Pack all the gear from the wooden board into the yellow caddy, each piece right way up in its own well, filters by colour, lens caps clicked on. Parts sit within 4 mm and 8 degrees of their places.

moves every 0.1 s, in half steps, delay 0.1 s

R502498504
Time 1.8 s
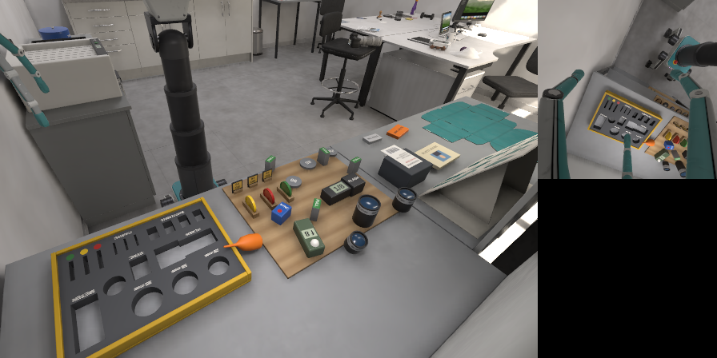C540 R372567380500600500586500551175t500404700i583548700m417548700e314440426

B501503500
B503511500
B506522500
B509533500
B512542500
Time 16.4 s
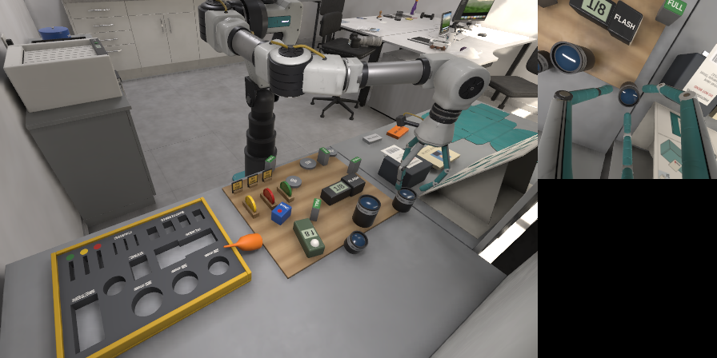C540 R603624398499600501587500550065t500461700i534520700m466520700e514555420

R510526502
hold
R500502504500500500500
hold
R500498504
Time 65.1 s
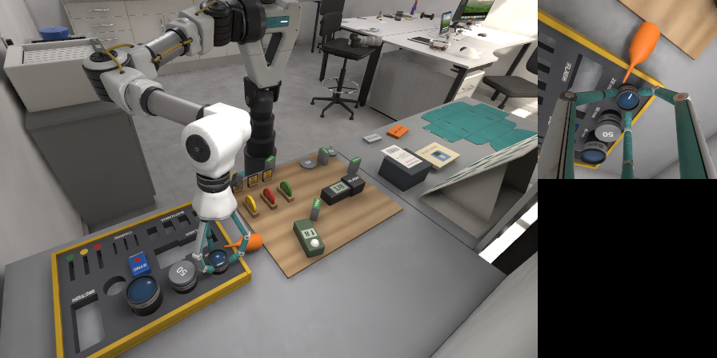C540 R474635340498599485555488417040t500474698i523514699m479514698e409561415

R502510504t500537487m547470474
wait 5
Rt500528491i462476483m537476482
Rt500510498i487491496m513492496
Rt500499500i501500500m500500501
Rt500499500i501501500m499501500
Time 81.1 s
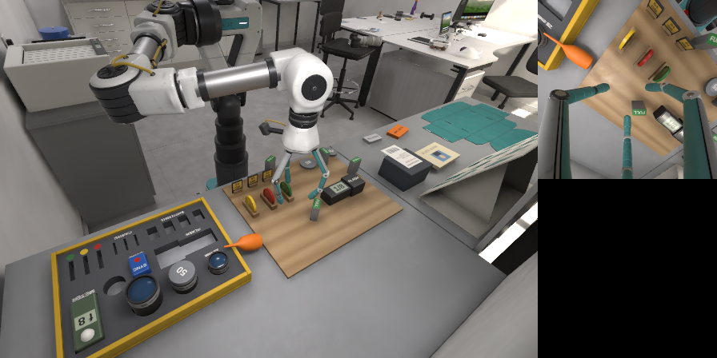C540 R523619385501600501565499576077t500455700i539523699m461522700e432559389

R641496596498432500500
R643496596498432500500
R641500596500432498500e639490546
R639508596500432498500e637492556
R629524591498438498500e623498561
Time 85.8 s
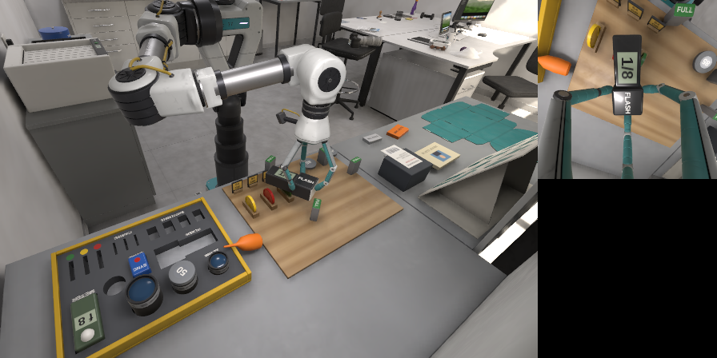C540 R523619390501600500589499546061t500463698i532519699m470518699e434561389

R379496435502590502500
R379496435502590502500
R379496437500588502500
R379496435500588502500
R379496435500588502500
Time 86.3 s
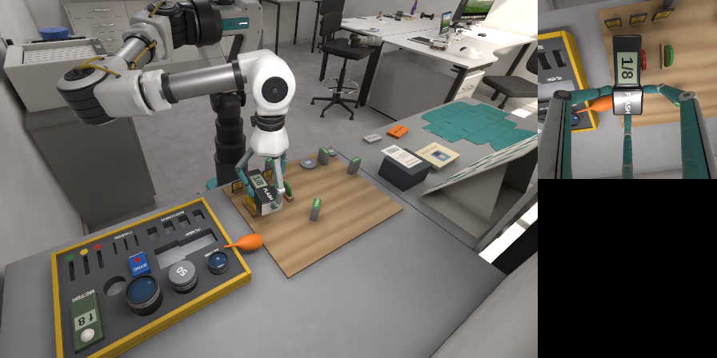C540 R498619376501600500599499484061t500463698i533519699m470518699e410561389

R377496435502590502500e398490523
R379496437502590502500t500525495m528481491e402488527
R379496435500590502500e408488529
R379496435500590502500e414490531
R379498435500590502500e418490533
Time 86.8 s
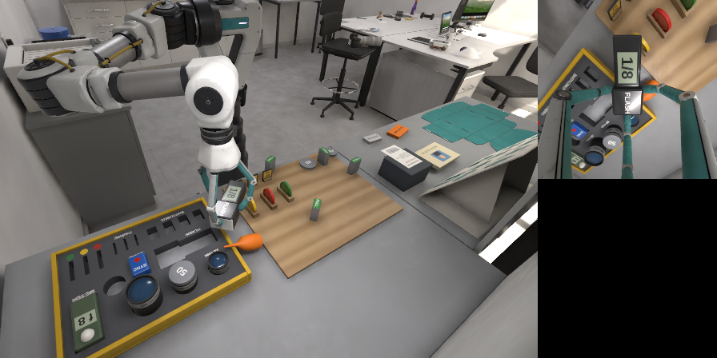C540 R473620362501600500570500428061t500463699i532519699m469518699e389560394

R379500435500590502500
R385510439500584500500
R393526445500578500500
R418540459500560500500
R448548475500538500500
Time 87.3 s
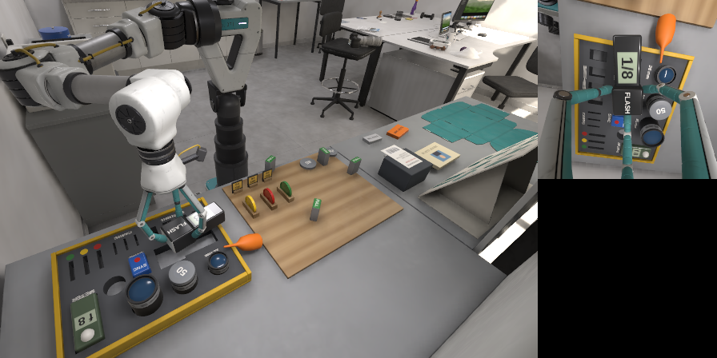C540 R450623349501600500517500401061t500463699i532519699m469518699e375558401

R476542490i471478490
hold
R500508502498502500500
hold
hold
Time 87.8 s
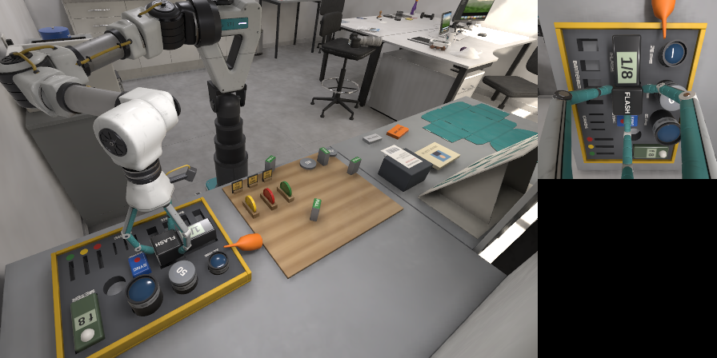C540 R445630347500600500505500400061t500463699i533518699m470518699e371560403

hold
hold
hold
hold
R502492504
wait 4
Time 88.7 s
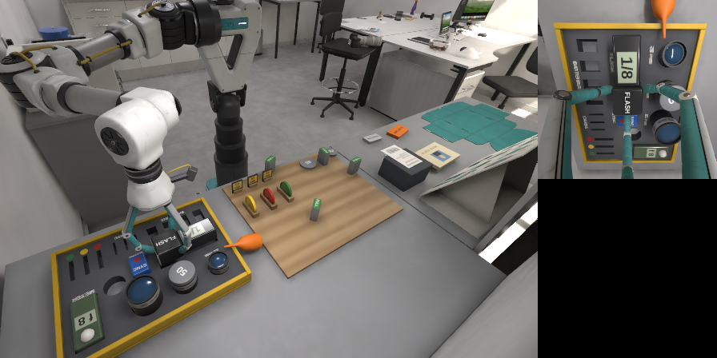C540 R445630347500600500505500400061t500463699i533518699m470518699e371560403

R500496502502500498500
R500500500504502498500
R500504500
R500506502502502500500
R500506502i470478490m527481491
R500506504
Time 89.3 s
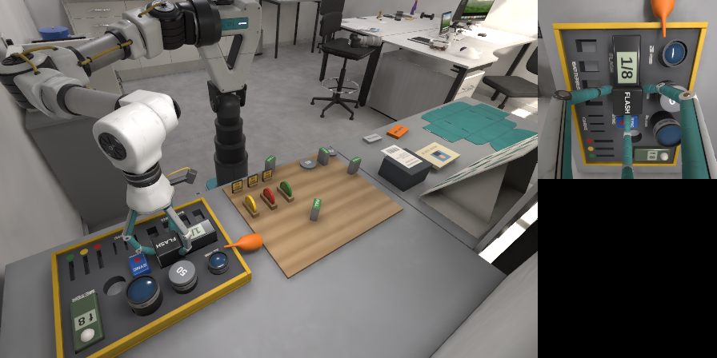C540 R445631347501600501504501400061t500463699i533518699m470518699e372561403

R500508504
R502508504
R502508504
R502508502
R500508502
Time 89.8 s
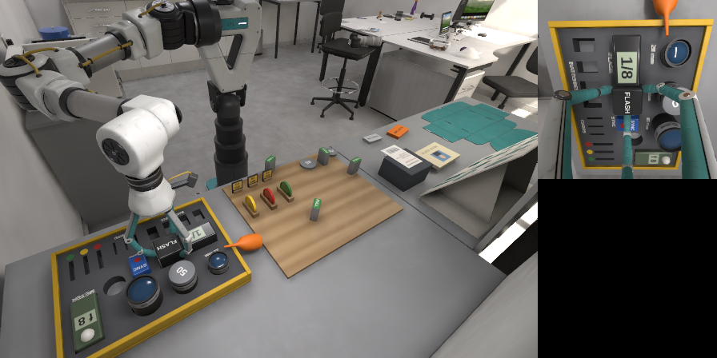C540 R445634347500600501504501400061t500462699i533518699m469517699e372561403

R500508502
R500506504
R500506504
R500504504
R500502504
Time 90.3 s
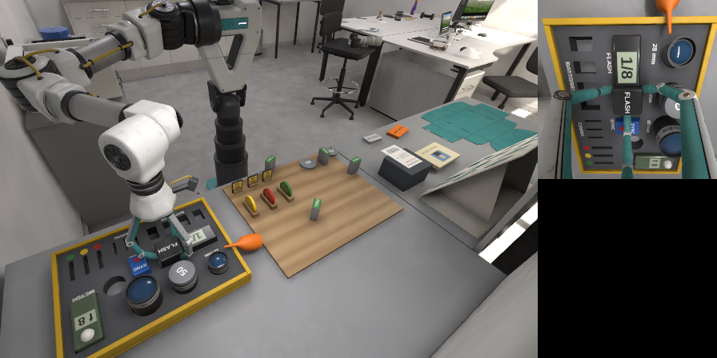C540 R445636347501600501504501400061t500462699i533518699m469517699e372562403

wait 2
Rt501526494m526481491
hold
R502496502t501520496i477483493m520486494
Rt500507499i492494499m507495499
R502494502t500499500i501500500m500501500
Rt500499500i501501500m499501500
R500490504t500499500i501501500m499501500
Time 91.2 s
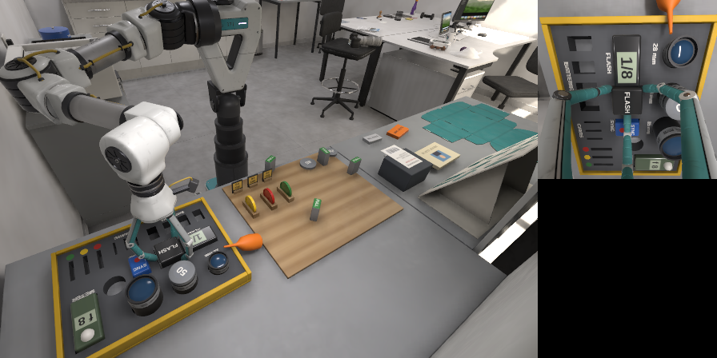C540 R445637347501600501504501400065t500460699i534519699m468519699e372563403

R500478504t500498500i501501500m498501500
R502460504t500498500i502501500m498501500
R506444510500496500500t500498500
R514438524500490500500t500499500m497501500e498476498
R535444554500476500500
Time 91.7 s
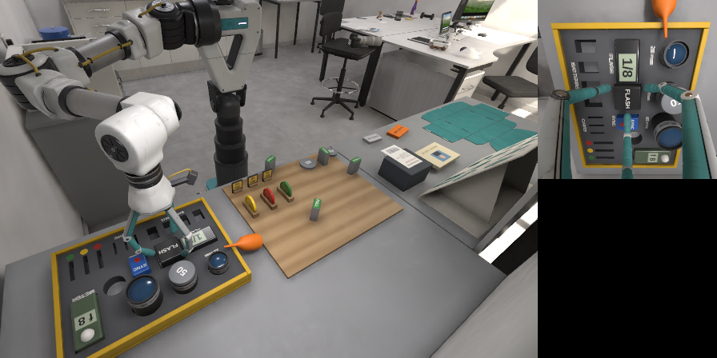C540 R446629348501600501506501400070t500458699i536521699m465520699e372560403

R555456587500460502500m498501500
R575470615500446500500
R585478629500438500500t500502500i498499500m502499500
R590484637500434500500t500508500i493496500m507496500
R590488639500434500500t500512500i490494500m510494500
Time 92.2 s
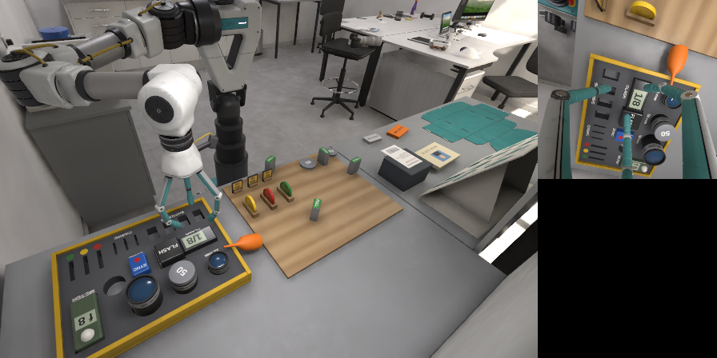C540 R458623366500600501536501407069t500459699i535520699m465520699e373559402

R592490641500432500500t500511500i490494500m510494500
R592492639500432500500t500501500i499500500m501500500e564508471
R592492641500432500500t500506499i491495498m509495498
R590492639500434500500t500502500i498499500m502499500
R590492641502434500500t500503501i497498501m503498501
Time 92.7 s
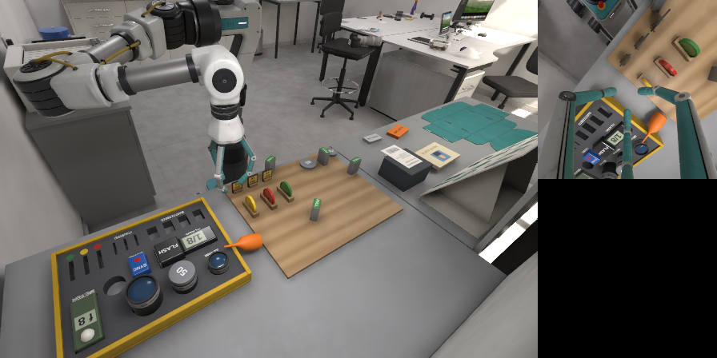C540 R477622394500600500575500434041t500472699i523513698m477513698e385561396

R590490641502434500500t500501500i499499500m501499500
R592492641502432500500t500511497i485491496m515492496
R590496639500434500500t500502500i499500500m501500500
R585504633500436498500t500505500i494497499m506497499e628496487
R575512619500444498500t500496502i507504502m493504502e616484493
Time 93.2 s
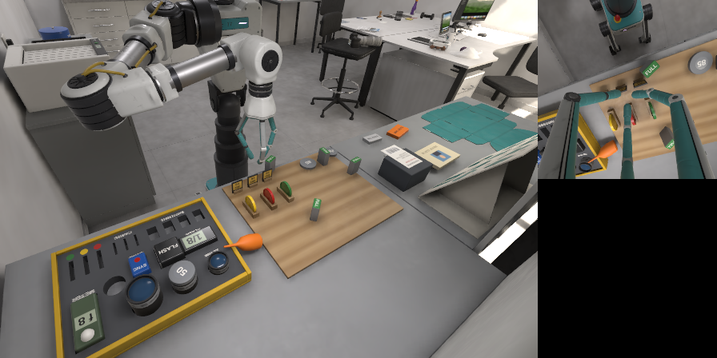C540 R496621422500600500597500475027t500478698i516509698m484510698e410565390

R555526587502458498500e580490499
R533536554502476500500
R514530524
R504516510500496500500
hold
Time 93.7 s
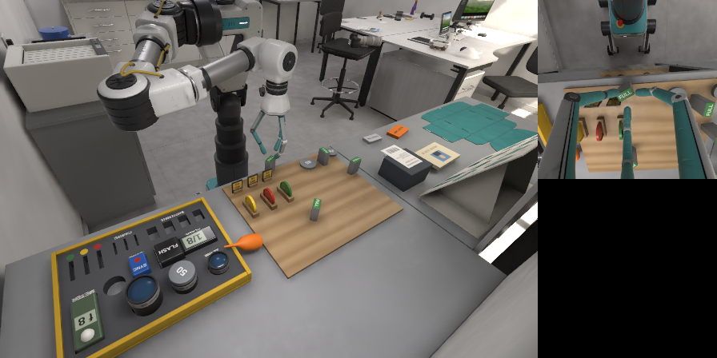C540 R505627435500600500600500498036t500476700i521512699m479512699e427564389

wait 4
R500500502
hold
hold
hold
R500512504
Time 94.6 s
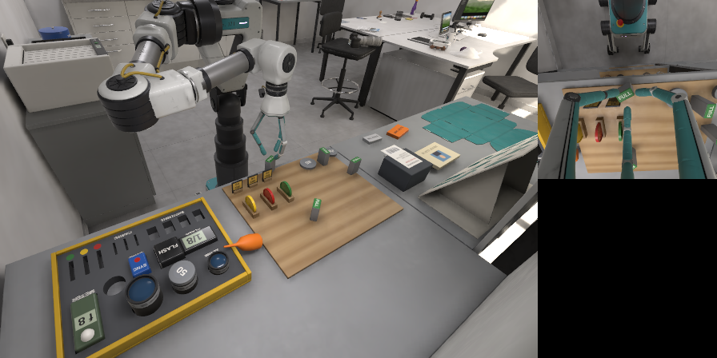C540 R505627435500600500600500499036t500476700i521512699m479512699e427565389

R500528504t500503500i498499500m501499500
R500540504t500505500i496498500m503498500
R502540502t500505500
R500528502t500505500i496498500m503498500
Rt500505500i496498500m503498500
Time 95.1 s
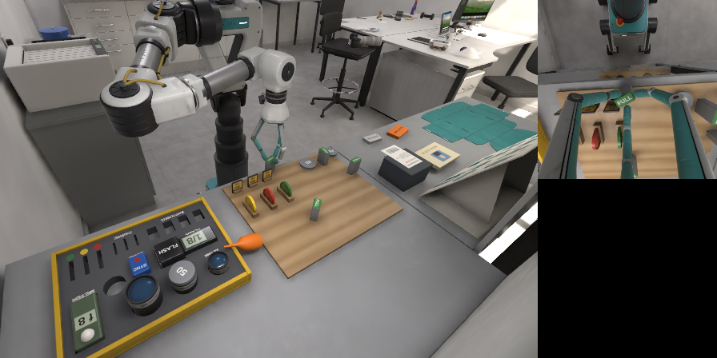C540 R505633436500600500600500498027t500481700i517510699m482510699e427568390

R500504502t500505500i496498500m503498500
Rt500501500i499499500m501500500
Rt500508497i491494497m509495497
Rt500515494i482489492m518489493
Rt500519492i476486489m523486490
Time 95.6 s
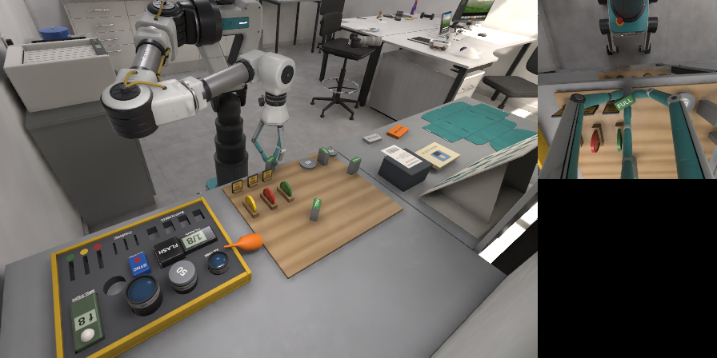C540 R505634436500600500600500499021t500485699i515509699m484510699e426569390

Rt500518493i477487490
Ri478487491m522485490
hold
R500488502
R500472502
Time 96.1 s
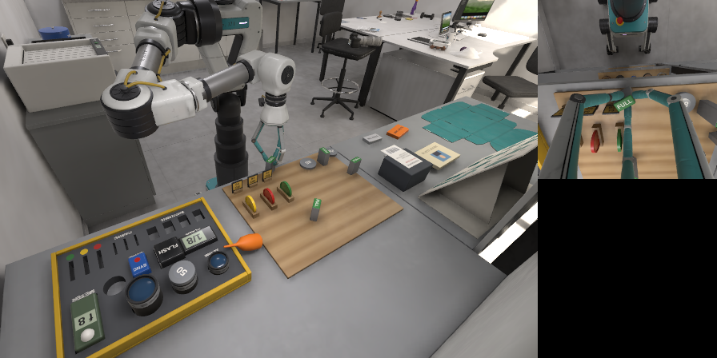C540 R505635436500600500600500499019t500486698i513509698m485510699e426570390

R502454502
R502442504
R500434502500502500500
R496432498500506500500
R482438478500520500500
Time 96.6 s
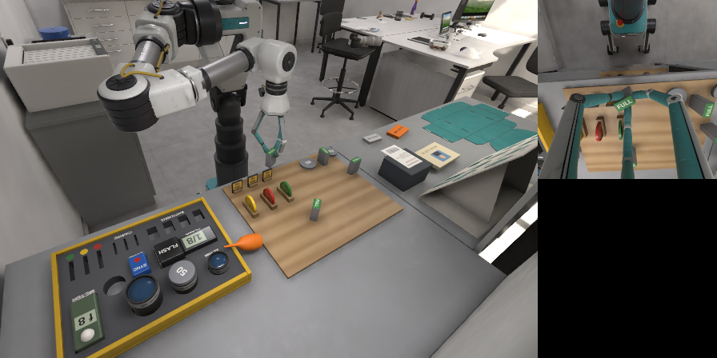C540 R505625435500600500600500498019t500486698i513509698m485510699e427565389

R463450446500540500500
R441468419500562500500
R423482399500578500500t500516495m522484490
R411492391500588500500
R403498389498592500500
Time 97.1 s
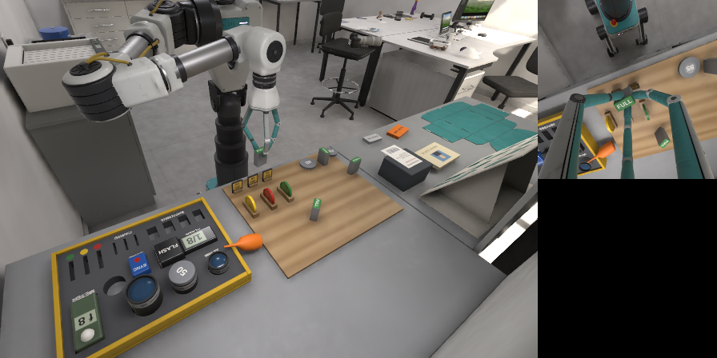C540 R495617422501600500593499463019t500486698i513508698m485509699e413559388

R399498391498592500500
R397498393498592502500e364484540
R397500393498592502500e376482543
R397498395498592502500e387482547
R397500395498594502500e397484549
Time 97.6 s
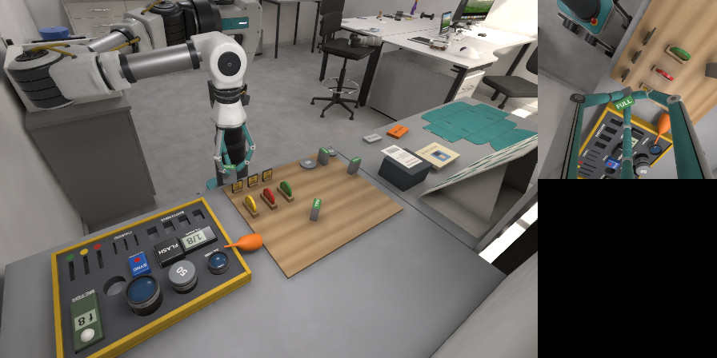C540 R474618399500600500551500414019t500485699i512508698m484509699e386557395

R395498395498594502500
R395500395498594502500
R393500395498592502500
R397506401498588502500
R405516407498582502500t500517494i480487492m523485490
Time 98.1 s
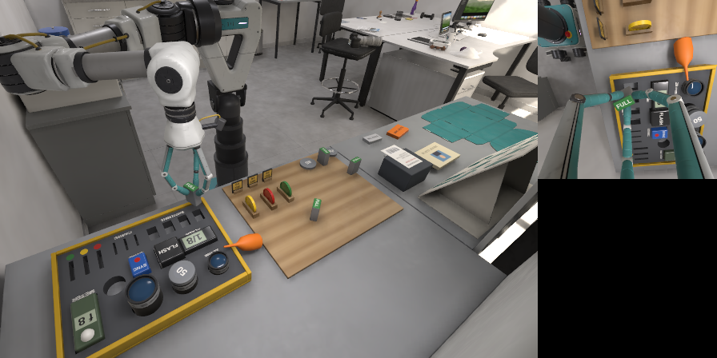C540 R452618377499600500487500401019t500485699i512508698m484509699e368554405

R425530427498566502500
R451542455498544502500
R476538478
R492524494
hold
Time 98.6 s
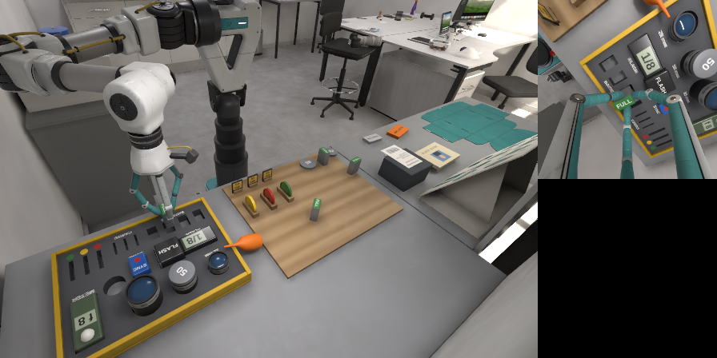C540 R440625365498600500453499412019t500485699i512508699m484509699e361554410

hold
R500498502498500500500
hold
hold
hold
